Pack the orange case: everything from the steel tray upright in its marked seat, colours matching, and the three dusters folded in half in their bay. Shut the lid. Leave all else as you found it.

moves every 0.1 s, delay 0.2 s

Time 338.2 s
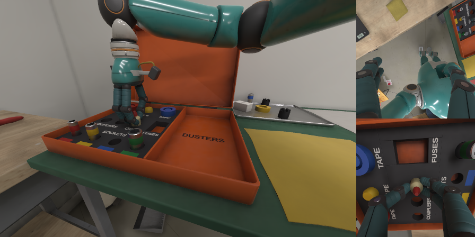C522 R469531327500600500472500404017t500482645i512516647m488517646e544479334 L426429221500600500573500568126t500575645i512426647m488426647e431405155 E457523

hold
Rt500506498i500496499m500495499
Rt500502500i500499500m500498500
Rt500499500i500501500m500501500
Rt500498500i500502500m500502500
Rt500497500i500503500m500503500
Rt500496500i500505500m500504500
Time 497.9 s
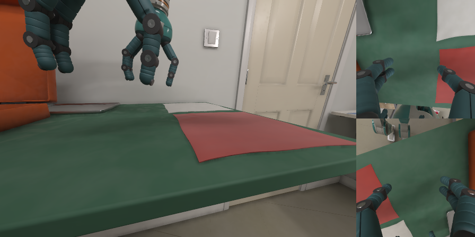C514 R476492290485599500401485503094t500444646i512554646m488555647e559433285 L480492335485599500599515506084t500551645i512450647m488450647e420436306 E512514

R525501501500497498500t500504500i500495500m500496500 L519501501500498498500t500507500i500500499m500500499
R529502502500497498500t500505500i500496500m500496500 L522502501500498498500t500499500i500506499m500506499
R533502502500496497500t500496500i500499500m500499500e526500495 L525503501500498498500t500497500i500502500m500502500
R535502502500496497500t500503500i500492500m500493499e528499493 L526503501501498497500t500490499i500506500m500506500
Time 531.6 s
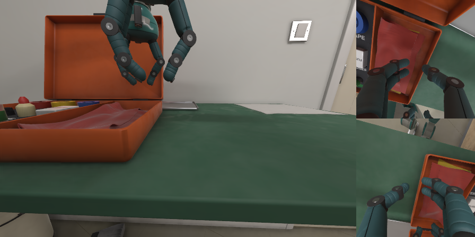C514 R492492296500600499404500474024t500479646i512520646m488520647e566436286 L477493330500600500595500530024t500521646i512480646m488479647e408440303 E512514

R536498516500489500500 L516498501500490500500
R535498515500489499500e527504492 L516497502500490500500
R532499514500489499500e524501491 L515498502500491500500
R529499512500490500500e521503492 L513498501501492500500
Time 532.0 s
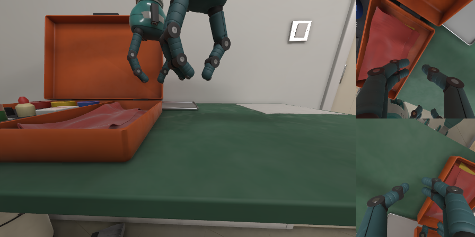C514 R508491303499600499410499457024t500479646i512520646m488520647e580439284 L484492330500600500589501545024t500521646i512480646m488479647e414437305 E512514

R524499510500493500500 L511499501501493500500
R519499508500494499500 L509500501500495500500
R513498506500496499500 L506499501500497499500
R508500504500498500500 L503500500500498500500
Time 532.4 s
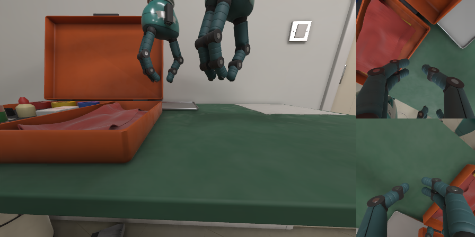C514 R521491308499600499417499445024t500479646i512520646m488520647e590441280 L490491331499600500583501556024t500521646i512480646m488479647e420437307 E512514

R504500502 L501500500500498500500
hold
hold
L500500500
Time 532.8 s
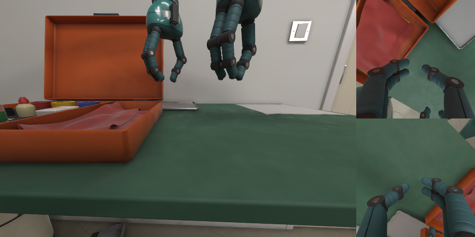C514 R525491310500600499419499441024t500479646i512520646m488520647e592442279 L492491331499600500581501559024t500521646i512480646m488479647e422436307 E512514

hold
B501498500
B502494500
B504490501
B505487501
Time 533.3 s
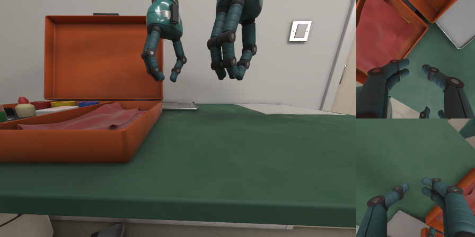C514 R525491310500600499419500441024t500479646i512520646m488520647e592442279 L492491331500600500580500560024t500521646i512480646m488479647e421436307 E512514

B507483501
B508479501
B510476501
B511473501
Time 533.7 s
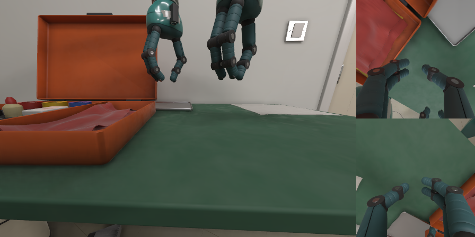C514 R525491310500600499419500441024t500479646i512520646m488520647e591442279 L492491331500600500580500560024t500521646i512480646m488479647e421436307 E512514

B512470501
B513468502
B514466502
B514464502
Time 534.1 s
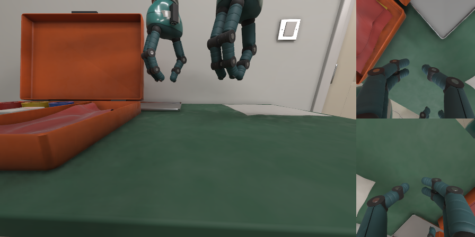C514 R525491310500600499419500441024t500479646i512520646m488520647e591442279 L492491331500600500580500560024t500521646i512480646m488479647e420436307 E512514

B515463502
B515462502
B515462502
B516461502
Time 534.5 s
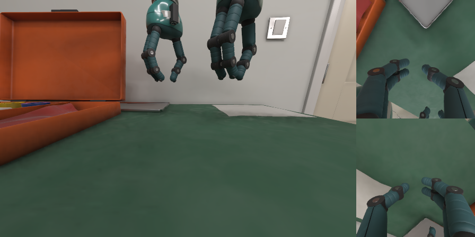C514 R525491310500600499419499441024t500479646i512520646m488520647e590442279 L492491331500600500580500560024t500521646i512480646m488479647e419436307 E512514

B516462502
B515462502
B514463502
B514465501
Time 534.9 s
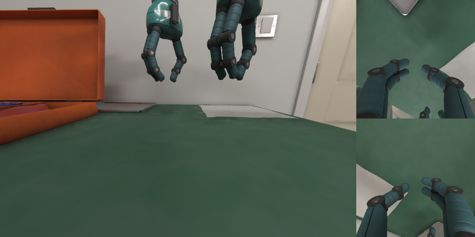C514 R525491310500600499419499441024t500479646i512520646m488520647e590442279 L492491331500600500580500560024t500521646i512480646m488479647e419436306 E512514

B513467501
B512470502
B511473502
B511475501
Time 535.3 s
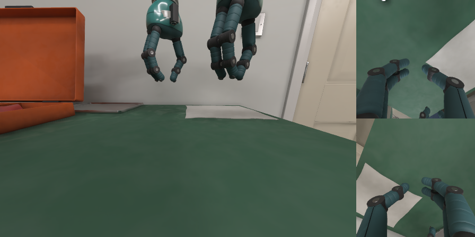C514 R525491310500600499419499441024t500479646i512520646m488520647e591442279 L492491331500600500580500560024t500521646i512480646m488479647e420436307 E512514

B509478501
B507481501
B506485501
B505489500
